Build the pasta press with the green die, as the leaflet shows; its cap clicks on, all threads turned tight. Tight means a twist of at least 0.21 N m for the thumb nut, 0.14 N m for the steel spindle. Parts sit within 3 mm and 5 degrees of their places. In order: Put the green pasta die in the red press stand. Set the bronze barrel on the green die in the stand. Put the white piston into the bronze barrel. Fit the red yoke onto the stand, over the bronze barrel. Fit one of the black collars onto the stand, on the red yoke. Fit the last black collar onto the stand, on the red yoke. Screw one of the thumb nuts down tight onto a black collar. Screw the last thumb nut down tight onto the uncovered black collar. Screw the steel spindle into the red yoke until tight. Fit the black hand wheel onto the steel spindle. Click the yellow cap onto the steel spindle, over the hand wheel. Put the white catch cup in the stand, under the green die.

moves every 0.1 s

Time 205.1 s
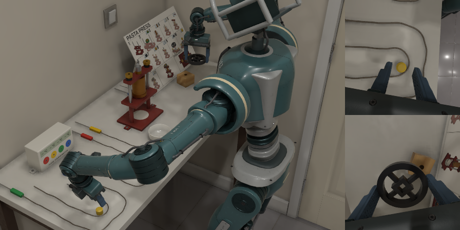C535 R529759727500600500405500530087e601689711 L441780525523594525575500434040e487698476

R467473466500503500500
R467473466499503500500
R466473466500503501500
R467473466500504501500e469483495
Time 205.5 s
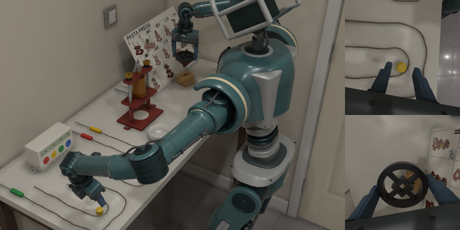C535 R515748713500600500406500535087e590684711 L441780525523594525575500434040e487698476

R467473466500504500500
R467473466499503500500
R467473466499503500500
R467473466500503501500
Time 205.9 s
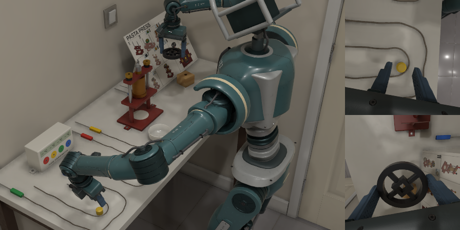C535 R503738700500600499408501539087e577677707 L441780525523594525575500434040e487698476

R467473466500504501500
R467473465500504501500
R467474465500503500500e465483479
R466475465500503500500
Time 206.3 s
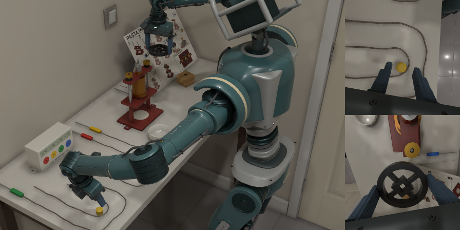C535 R488726686500600499410500544087e562671700 L441780525523594525575500434040e487698476

R465478465500503500500
R465484464500503500500
R465491464500503501500
R468498466500503501500
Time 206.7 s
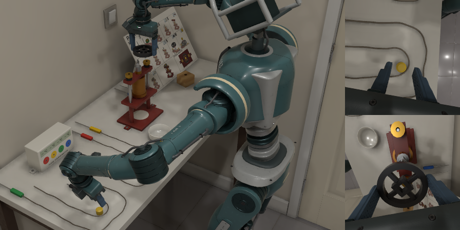C535 R472719669500600499413500548087e546668688 L441780525523594525575500434040e487697476

R478507477500502501500
R489513488
R497511498
R499504500
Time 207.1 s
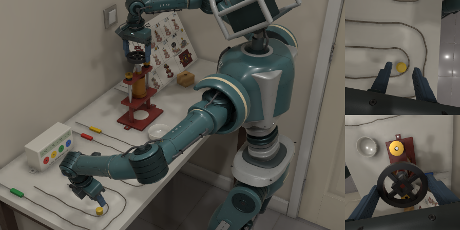C535 R467723664499600499413500550087e540670683 L441780525523594525575500434040e487697476

hold
hold
R500502500
R500505499500499499500
